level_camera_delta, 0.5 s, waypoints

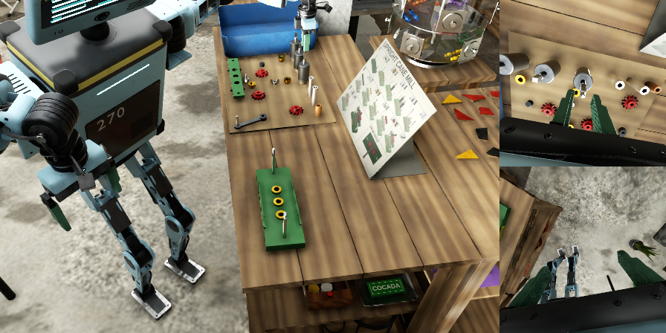R -335 622 528, 0 100 0, -63 0 -78, 110. L 183 831 1484, 0 100 0, 11 0 -99, 28. Base. Camera 1012, -3 71 71, 100 4 0

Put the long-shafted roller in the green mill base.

R500500500 L501547500500500500500
